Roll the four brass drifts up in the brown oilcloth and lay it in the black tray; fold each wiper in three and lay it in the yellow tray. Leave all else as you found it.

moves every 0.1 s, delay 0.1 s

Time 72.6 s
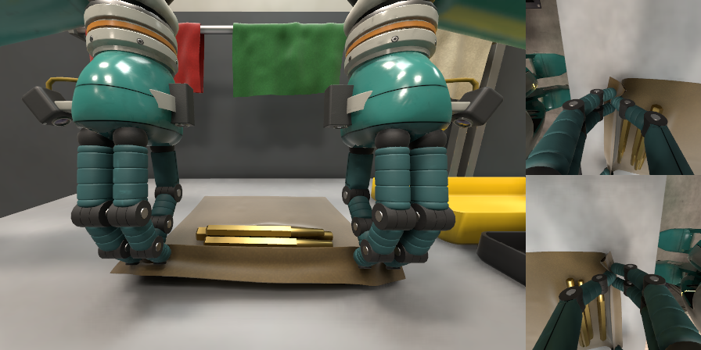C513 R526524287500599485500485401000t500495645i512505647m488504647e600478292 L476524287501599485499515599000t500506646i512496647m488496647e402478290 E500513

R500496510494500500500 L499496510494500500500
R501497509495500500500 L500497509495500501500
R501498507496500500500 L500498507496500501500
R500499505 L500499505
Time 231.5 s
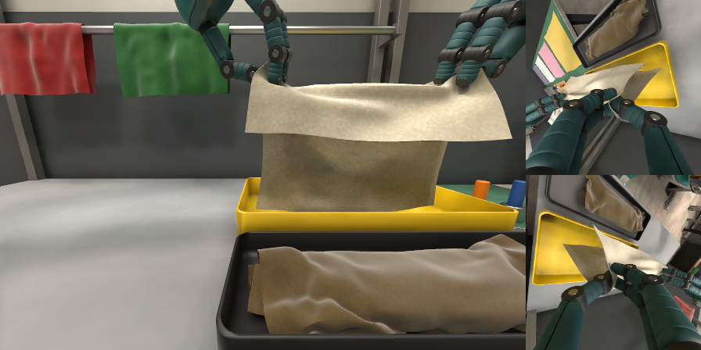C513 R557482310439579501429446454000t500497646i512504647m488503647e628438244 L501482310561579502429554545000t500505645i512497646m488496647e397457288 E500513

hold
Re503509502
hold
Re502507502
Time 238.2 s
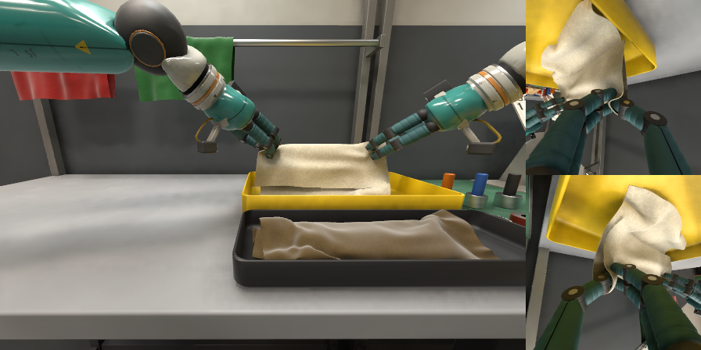C512 R560505344443557559428500431000t500497645i512504648m488504647e627443250 L504505345559558557431500572000t500504645i512497647m488496647e398473290 E500513

R500499511 L500500511
R501500513 L500499513
R501500513 L499499513
R501500511e494499508 L499499511
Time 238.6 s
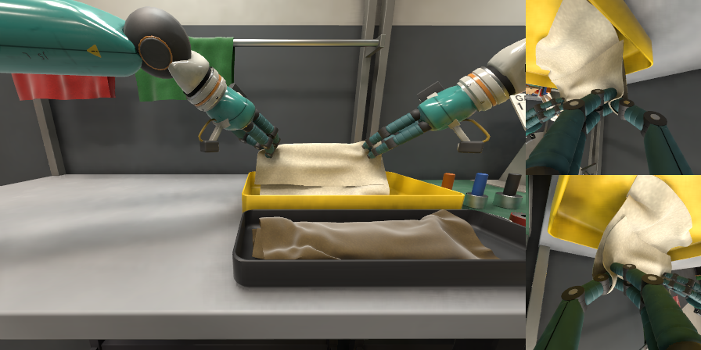C512 R560504349443557559428500431000t500497645i512504648m488504647e626443252 L504504350559558557431500572000t500504645i512497647m488496647e400473291 E500513

R501500509e495498506 L500500508
R501499506e496497504 L500500505
R501500503 L499500503
hold
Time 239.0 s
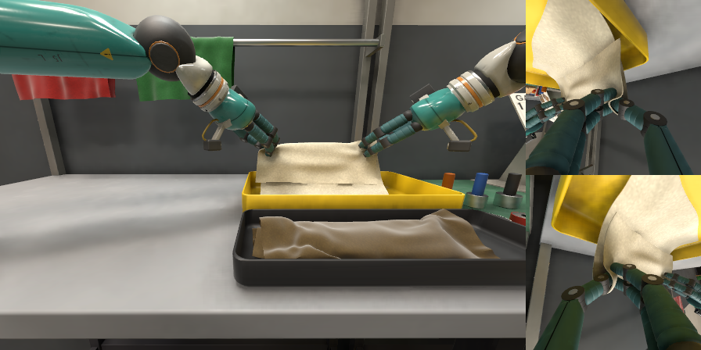C512 R560504352443557559428500431000t500497645i512504648m488504647e623443255 L504504353559558557431500572000t500504645i512497647m488496647e401473292 E500513

hold
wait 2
R501500499
R501503498500500499500 L500503498
R500506495 L500506495499500501500
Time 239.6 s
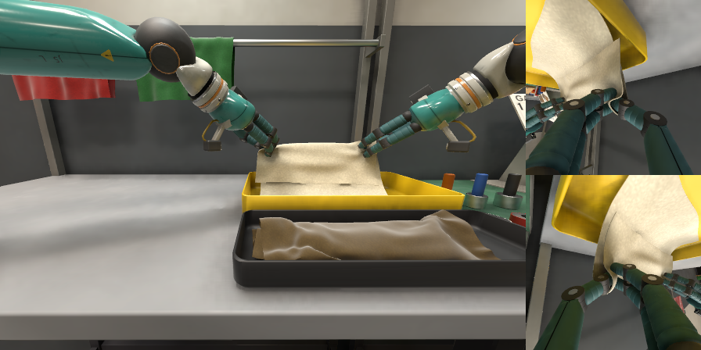C512 R560504353443557559428500431000t500497645i512504648m488504647e623443255 L504504354559558557431500572000t500504645i512497647m488496647e401473292 E500513

R500509491499500499500 L500509491
R501509488498500498500 L499509488499500502500e498500499
R500507486498500498500 L499508486498500502500e498498499
R500505484498500498500 L500505485498500502500e498498499
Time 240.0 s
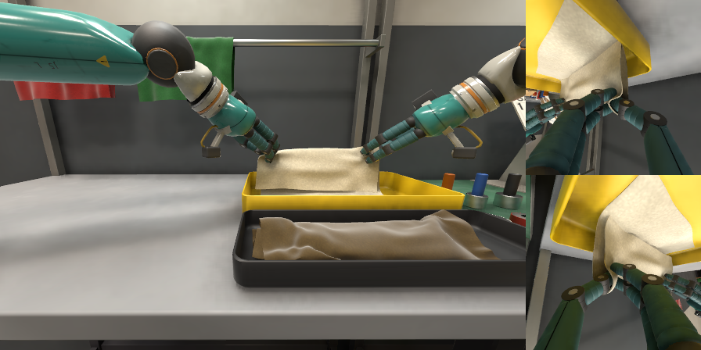C512 R560508349444559558428500431000t500497645i512504648m488504647e624442255 L504508350558559556431500572000t500504645i512497647m488496647e400474291 E500513

R500504484498500498500 L500504483498500502500
R500504484498500498500 L499504483498500502500
R500504484498500498500 L499504484498500503500
R500505484497500498500 L500505485497500503500
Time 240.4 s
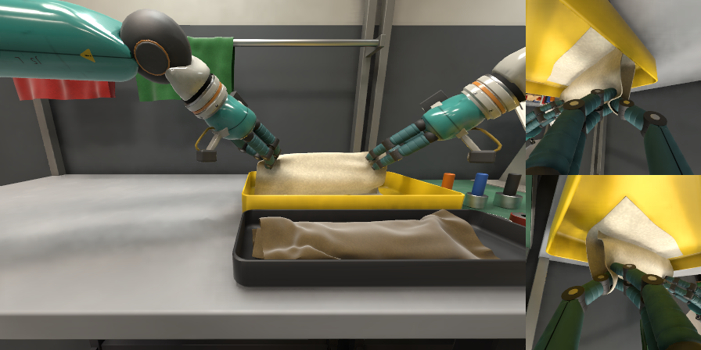C512 R560510342446563556428500431000t500497645i512504648m488504647e624439252 L504510343556562554430500572000t500504645i512497647m488496647e399474291 E500513

R501506486497500498500 L500506486
R501506488498499498500 L500506488498500502500
R500505491499499498500 L500505491
R500504495 L500503494499500501500
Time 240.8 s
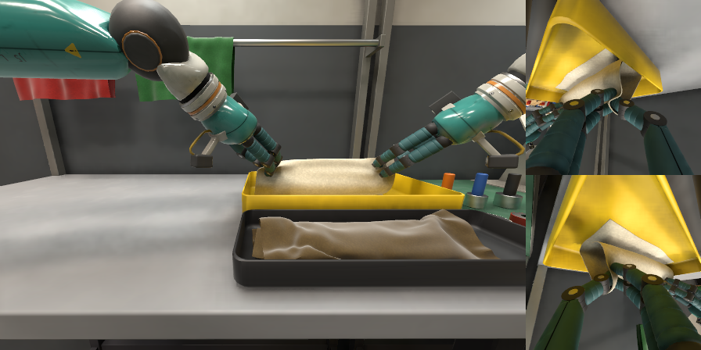C512 R560512336447566554428500430000t500497645i512504648m488504647e624436250 L503512337554566552430500572000t500504645i512497647m488496647e399474291 E500513

R500502497
hold
hold
hold
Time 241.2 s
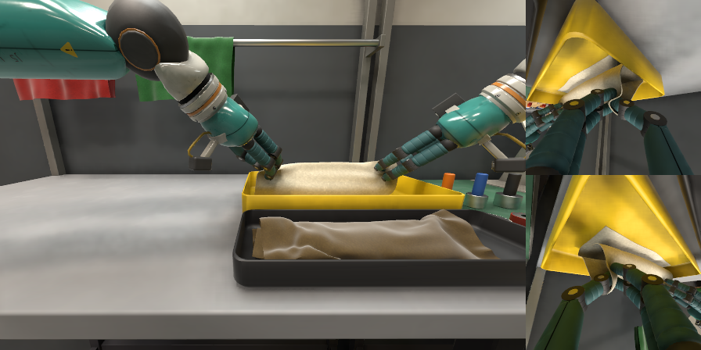C512 R560513335448566554428500430000t500497645i512504648m488504647e624435249 L504513336554567552430500572000t500504645i512497647m488496647e399475291 E500513

L500500500
R500502498499500499500 L500502497499500501500
R500504494498500498500 L499504494498500502500e502495501
R500506492497500497500 L499506491497500503500
R500508491496500496500e493491503 L499507491497500504500
R501510492496500496500e493493504 L500510492497500504500
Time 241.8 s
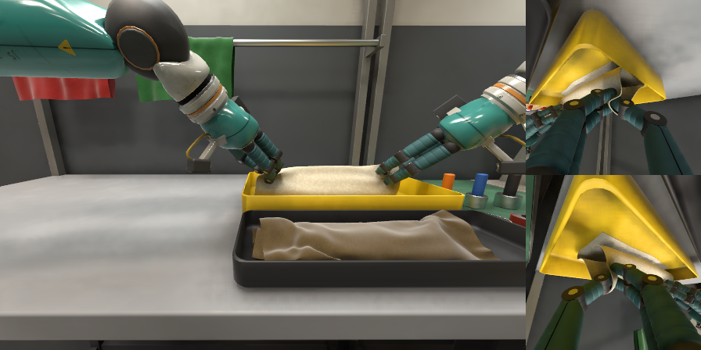C512 R559515332450570551428500430000t500497645i512504648m488504647e622432250 L503515333551570550430500572000t500504645i512497647m488496647e400474291 E500513

R501509494497500497500e494495504 L500509495497500503500
R501508496498500498500e494495504 L499508497497500503500
R501506498498500498500e495497504 L499506498
Re498499502
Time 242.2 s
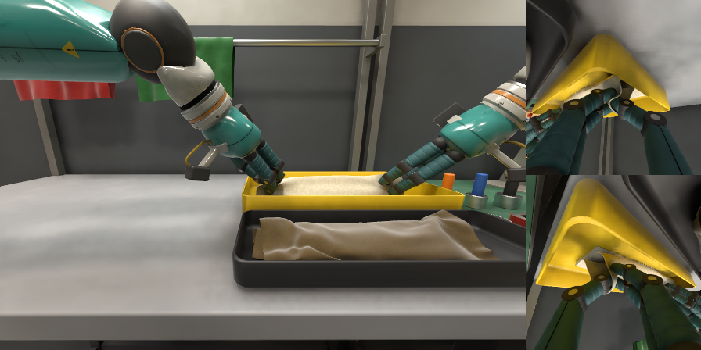C512 R559519330452573549428500430000t500497645i512504648m488504647e620430251 L503519330549574547430500572000t500504645i512497647m488495647e401474292 E500513

R501501500
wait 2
Rt500516491i500485492m500486493 Lt500484491i500512493m500515492
Rt500505496i500496496m500496496 Lt500496497i500502497m500504496
Rt500491500i500508499m500508499 Lt500509500i500492499m500493498
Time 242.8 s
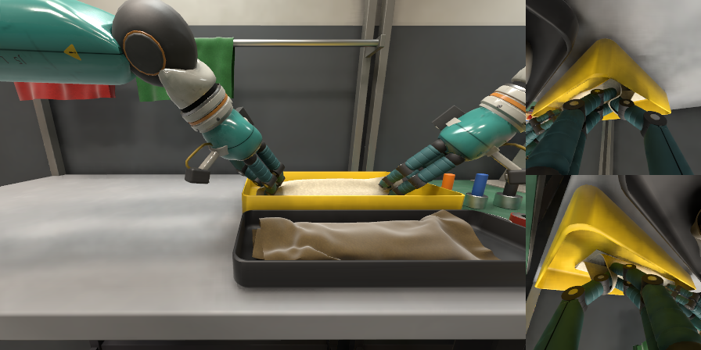C512 R560519329453574548428500430000t500497645i512504648m488504647e619430252 L504520330548574547430500572000t500504645i512496647m488495648e402474292 E500513

Rt500486500i500511499m500512499 Lt500513501i500489500m500490499
Rt500484501i500511499m500512500 Lt500514502i500490500m500489500
Rt500491501i500507500 Lt500508501m500493501
R499500500t500497500i500503500m500503500 Lt500503500i500497500
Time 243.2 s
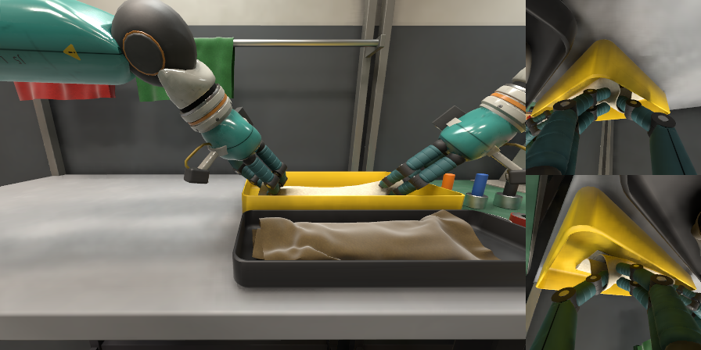C512 R560520329453574548428500430011t500485645i512513646m488514646e619430252 L503520330548574547430500572011t500515645i512486646m488487646e401474292 E500513

hold
Rt500501500 Lt500499500i500501500
Rt500504499i500498500m500498500
Rt500507498i500495499m500495499
Rt500509497i500493498m500493498
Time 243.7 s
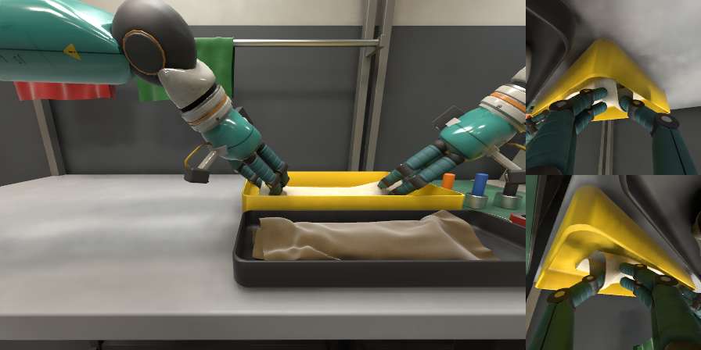C512 R560520329453574548428500430016t500483645i512516646m488516646e619430252 L503520330548574547430500572017t500517646i512484647m488484647e402474292 E500513

Rt500505498i500495498m500495498
Rt500501500i500498500m500498500
Rt500498501i500501501m500501501
R501500500t500497502i500502501m500502501
R505499499m500502501 L496499499
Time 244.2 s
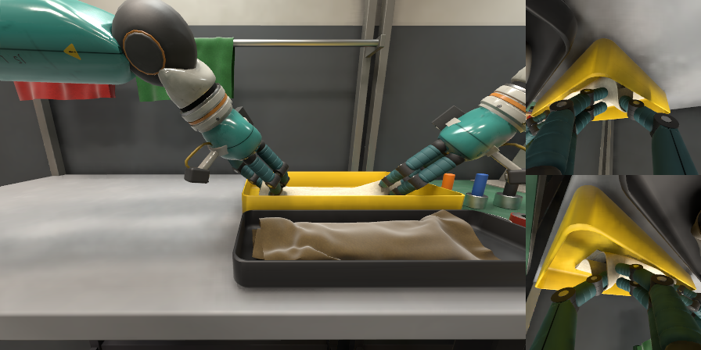C512 R560520329453574548428500430005t500489643i512511645m488511645e619430252 L503520330548574547430500572016t500517646i512484647m488484647e402474292 E500513

R509498499t500498501 L491498499
R512494498i500501501 L487494498
R514490498 L485490498
R512485500499499499500t500499501 L487485500499501501500
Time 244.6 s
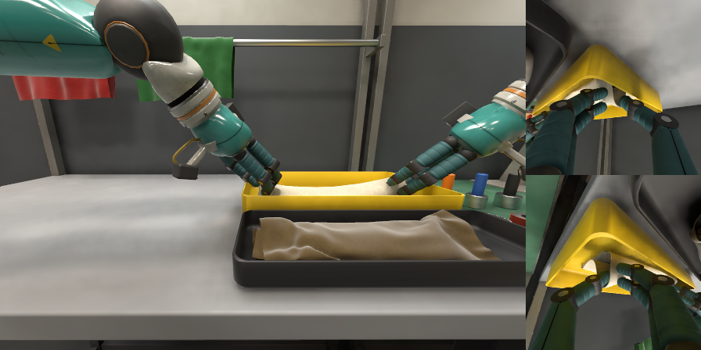C512 R564518329453574548428500430008t500487645i512512646m488513646e622432249 L499518330548574547430500572016t500517646i512484647m488484647e398473290 E500513

R509483502499497499500 L491483502498503502500
R505481504499497499500t500496501i500503500m500503501 L495481504498504502500
R504481505498497498500 L497481505499504502500e499483499
R502480506498496498500t500497500 L498480506499504502500e501483500
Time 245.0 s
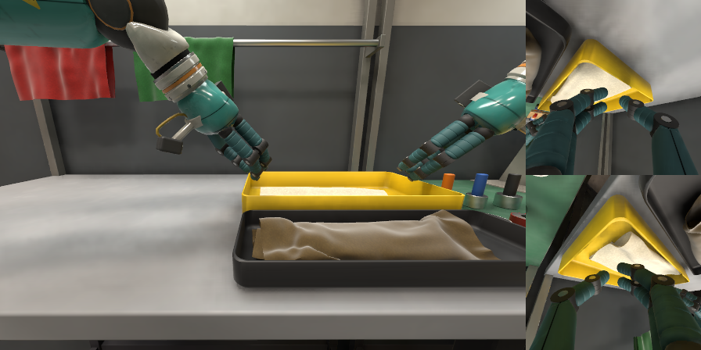C512 R568509330453576545431500427013t500484646i512515646m488515647e626433243 L496509331548576543434500575016t500517646i512484647m488484647e395466288 E500513

R500481505498495498500 L499481506498504502500e502486501
R500483505499496498500m500501500 L500483506498504501500e503489501
R500485506499497499500 L500485505499503501500
R499488504499497499500 L500488504500502501500
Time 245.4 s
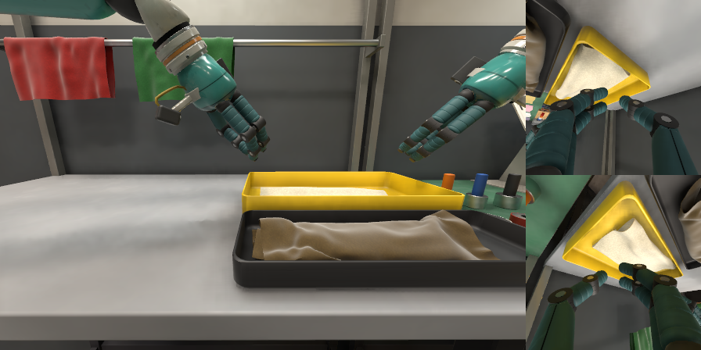C513 R565504332452578540437500423016t500483646i512516647m488516647e623434244 L493504332549578539438500578016t500517646i512484647m488484647e394463286 E500513

R500493502 L500493502499502501500
R500495502 L501496501
Re502503499
hold
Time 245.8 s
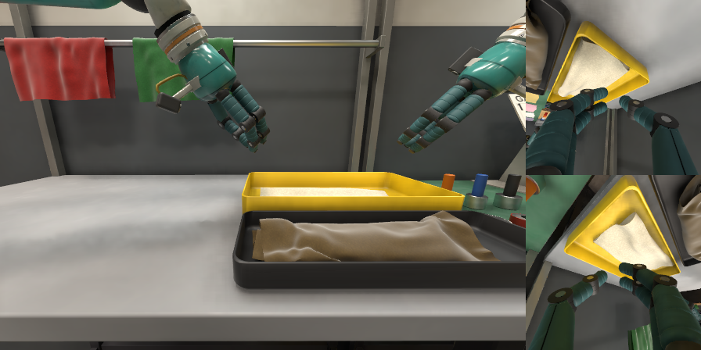C513 R565502332452579538438500422016t500483646i512516647m488516647e623434245 L493503332549579537439500579016t500517646i512484647m488484647e395463287 E500513

hold
hold
R500500500
R502499500
R505498500500500499500
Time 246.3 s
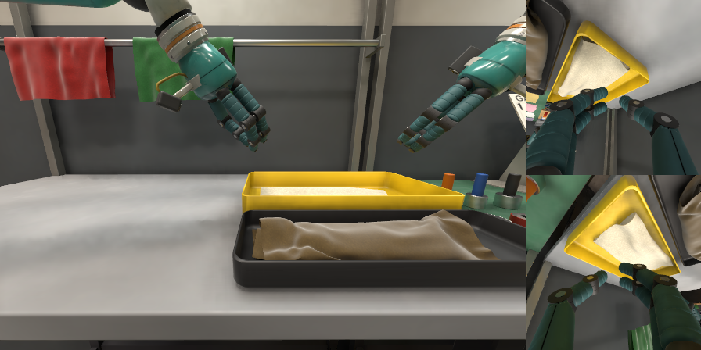C512 R568499333452579539437500422016t500483646i512516647m488516647e625432244 L496500334549579537440500580016t500517646i512484647m488484647e397460289 E500513

R508497499501500499500
R511496499501501499500
R513495499501501499500
R515494499501501498500e504500491
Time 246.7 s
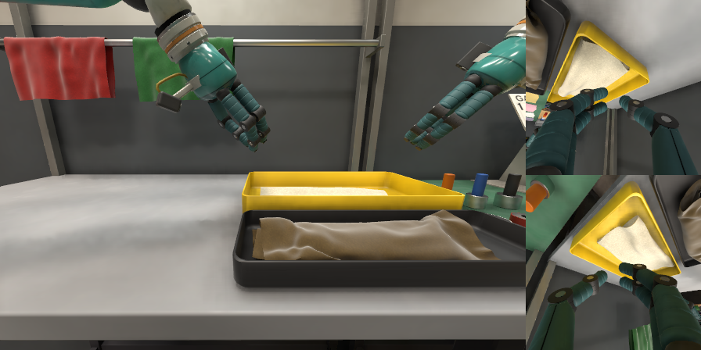C512 R571498332453579540437501423016t500483646i512516647m488516647e626433242 L496500334549579537440500580016t500517646i512484647m488484647e397460289 E500513

R517494498501501498500e505500489
R517493497501501498500e507504489
R518494497501501498500e508506489
R519495496500501498500e508507489
